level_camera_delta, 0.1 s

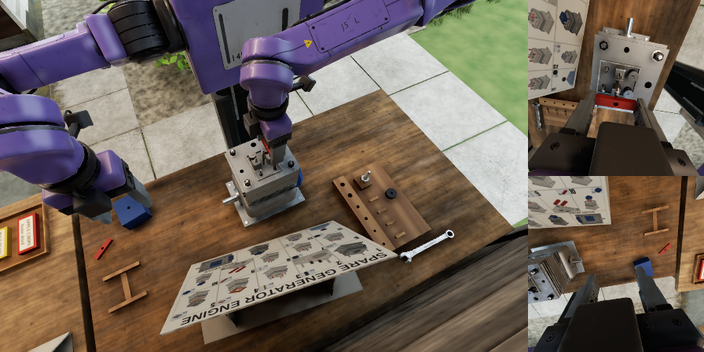R -259 414 158, 0 100 0, -91 0 -41, 60. L -5 476 318, 0 100 0, -42 0 91, 61. Base. Camera 1539, -3 89 46, 100 4 0

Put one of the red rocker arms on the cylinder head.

R500500500 L500511500500500500492 B500500500
